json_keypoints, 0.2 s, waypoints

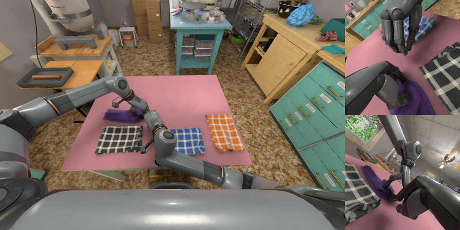R 451 121 183, 48 22 -85, 76 38 53, 6, tips 17 35 123, 25 58 125, 6 58 125, -14 59 121. L 520 199 141, -4 28 -96, -7 96 28, 33, tips 17 -25 123, 26 -73 124, 6 -75 124, -15 -73 121. Base. Head 0 54. Camera 123 0 696, 58 0 -81, 0 -100 0
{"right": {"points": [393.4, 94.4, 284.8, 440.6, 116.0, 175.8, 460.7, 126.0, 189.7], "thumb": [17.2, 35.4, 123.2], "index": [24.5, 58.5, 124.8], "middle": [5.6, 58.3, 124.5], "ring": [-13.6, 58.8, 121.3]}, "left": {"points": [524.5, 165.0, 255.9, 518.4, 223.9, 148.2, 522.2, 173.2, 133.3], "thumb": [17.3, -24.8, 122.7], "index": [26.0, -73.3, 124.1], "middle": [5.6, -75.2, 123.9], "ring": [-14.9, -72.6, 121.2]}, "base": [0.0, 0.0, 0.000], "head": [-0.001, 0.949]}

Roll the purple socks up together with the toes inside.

{"right": {"points": [393.4, 94.6, 285.0, 440.5, 116.1, 175.9, 460.7, 126.2, 189.8], "thumb": [17.3, 35.3, 123.2], "index": [24.2, 57.8, 125.1], "middle": [5.6, 58.5, 124.6], "ring": [-14.0, 59.0, 121.3]}, "left": {"points": [525.1, 163.0, 254.2, 519.7, 210.1, 143.5, 521.1, 191.1, 137.2], "thumb": [20.3, -55.2, 112.1], "index": [24.4, -55.0, 120.1], "middle": [5.6, -64.0, 122.0], "ring": [-14.9, -68.6, 121.2]}, "head": [-0.001, 0.946]}
